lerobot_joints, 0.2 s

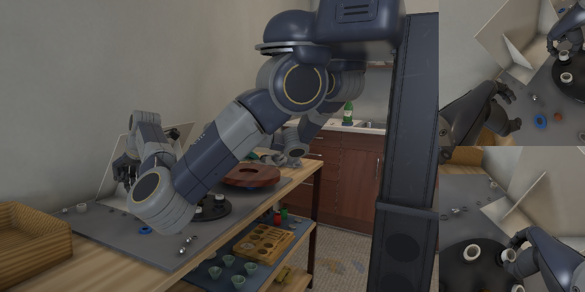R joints 33 46 -75 81 24 -62 34, 579 -104 68, 1 1 -100, 98 17 1, 23, tips 15 28 124, 23 66 125, 6 67 125, -10 43 56, -22 42 51. L joints 41 50 -70 91 38 -70 18, 560 135 138, 0 0 -100, -94 34 0, 38, tips 15 -20 124, 24 -73 125, 6 -73 125, -10 -40 66, -21 -39 60. Torso joints 650. Base. Camera -110 762 455, 51 -84 -20, -85 -52 1
{"right_j1.pos": 33.2, "right_j2.pos": 45.7, "right_j3.pos": -74.7, "right_j4.pos": 81.3, "right_j5.pos": 24.1, "right_j6.pos": -62.2, "right_j7.pos": 34.2, "right_grip.pos": 24, "right_thumb_x.pos": 15.2, "right_thumb_y.pos": 28.3, "right_thumb_z.pos": 124.0, "right_index_x.pos": 23.5, "right_index_y.pos": 66.2, "right_index_z.pos": 125.0, "right_middle_x.pos": 5.7, "right_middle_y.pos": 67.3, "right_middle_z.pos": 125.1, "right_ring_x.pos": -10.1, "right_ring_y.pos": 43.2, "right_ring_z.pos": 55.7, "right_little_x.pos": -22.1, "right_little_y.pos": 42.2, "right_little_z.pos": 51.0, "left_j1.pos": 40.9, "left_j2.pos": 50.1, "left_j3.pos": -70.4, "left_j4.pos": 91.3, "left_j5.pos": 37.7, "left_j6.pos": -70.4, "left_j7.pos": 17.9, "left_grip.pos": 39, "left_thumb_x.pos": 14.6, "left_thumb_y.pos": -20.4, "left_thumb_z.pos": 124.0, "left_index_x.pos": 23.9, "left_index_y.pos": -73.0, "left_index_z.pos": 125.1, "left_middle_x.pos": 6.5, "left_middle_y.pos": -72.9, "left_middle_z.pos": 125.0, "left_ring_x.pos": -9.9, "left_ring_y.pos": -40.2, "left_ring_z.pos": 65.9, "left_little_x.pos": -21.4, "left_little_y.pos": -39.0, "left_little_z.pos": 59.6, "t1.pos": 650.0, "forward.pos": 0.0, "left.pos": 0.0, "turn_left.pos": 0.0}

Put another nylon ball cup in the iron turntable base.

{"right_j1.pos": 33.4, "right_j2.pos": 44.6, "right_j3.pos": -75.2, "right_j4.pos": 80.7, "right_j5.pos": 23.1, "right_j6.pos": -61.2, "right_j7.pos": 34.3, "right_grip.pos": 9, "right_thumb_x.pos": 16.3, "right_thumb_y.pos": 39.0, "right_thumb_z.pos": 121.2, "right_index_x.pos": 22.6, "right_index_y.pos": 60.5, "right_index_z.pos": 123.5, "right_middle_x.pos": 5.8, "right_middle_y.pos": 61.7, "right_middle_z.pos": 123.3, "right_ring_x.pos": -10.6, "right_ring_y.pos": 42.8, "right_ring_z.pos": 55.2, "right_little_x.pos": -21.7, "right_little_y.pos": 42.1, "right_little_z.pos": 51.3, "left_j1.pos": 40.9, "left_j2.pos": 50.1, "left_j3.pos": -70.4, "left_j4.pos": 91.4, "left_j5.pos": 37.7, "left_j6.pos": -70.4, "left_j7.pos": 17.9, "left_grip.pos": 39, "left_thumb_x.pos": 14.8, "left_thumb_y.pos": -20.9, "left_thumb_z.pos": 124.3, "left_index_x.pos": 23.9, "left_index_y.pos": -72.4, "left_index_z.pos": 125.0, "left_middle_x.pos": 6.4, "left_middle_y.pos": -72.7, "left_middle_z.pos": 124.9, "left_ring_x.pos": -10.0, "left_ring_y.pos": -40.2, "left_ring_z.pos": 66.1, "left_little_x.pos": -20.8, "left_little_y.pos": -39.2, "left_little_z.pos": 58.8, "t1.pos": 650.0, "forward.pos": -0.1, "left.pos": 0.1, "turn_left.pos": 0.0}
